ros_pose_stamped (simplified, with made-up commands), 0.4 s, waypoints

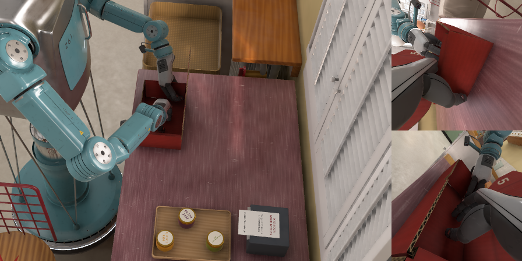R 384 -1 790, 18 8 -98, 11 99 10, 28, tips 15 26 124, 21 69 125, 4 68 125. L 412 128 794, 53 -5 -84, -1 100 -6, 17, tips 15 -35 125, 22 -67 126, 4 -66 125. Base. Camera 513 -1057 2224, -1 59 -81, 99 11 6
right_pose: {position: {x: 0.3839, y: -0.0014, z: 0.7901}, orientation: {x: 0.058, y: 0.993, z: 0.045, w: 0.089}}
right_gripper: {position: 0.0276}
right_thumb: {thumb_x: 0.0148, thumb_y: 0.0256, thumb_z: 0.1242}
right_index: {index_x: 0.0209, index_y: 0.0686, index_z: 0.1250}
right_middle: {middle_x: 0.0039, middle_y: 0.0678, middle_z: 0.1248}
left_pose: {position: {x: 0.4124, y: 0.1278, z: 0.7939}, orientation: {x: -0.012, y: 0.960, z: -0.028, w: 0.278}}
left_gripper: {position: 0.0172}
left_thumb: {thumb_x: 0.0150, thumb_y: -0.0346, thumb_z: 0.1248}
left_index: {index_x: 0.0216, index_y: -0.0674, index_z: 0.1257}
left_middle: {middle_x: 0.0038, middle_y: -0.0661, middle_z: 0.1251}
base: {forward: 0.0000, left: 0.0000, turn_left: 0.000}

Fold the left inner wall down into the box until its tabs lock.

right_pose: {position: {x: 0.3785, y: -0.0037, z: 0.7804}, orientation: {x: 0.060, y: 0.993, z: 0.046, w: 0.086}}
right_gripper: {position: 0.0321}
right_thumb: {thumb_x: 0.0258, thumb_y: 0.0211, thumb_z: 0.1251}
right_index: {index_x: 0.0209, index_y: 0.0687, index_z: 0.1250}
right_middle: {middle_x: 0.0039, middle_y: 0.0671, middle_z: 0.1250}
left_pose: {position: {x: 0.4124, y: 0.1276, z: 0.7932}, orientation: {x: -0.012, y: 0.960, z: -0.028, w: 0.277}}
left_gripper: {position: 0.0000}
left_thumb: {thumb_x: 0.0201, thumb_y: -0.0695, thumb_z: 0.1067}
left_index: {index_x: 0.0204, index_y: -0.0420, index_z: 0.1159}
left_middle: {middle_x: 0.0048, middle_y: -0.0527, middle_z: 0.1200}
base: {forward: -0.0003, left: -0.0001, turn_left: 0.000}
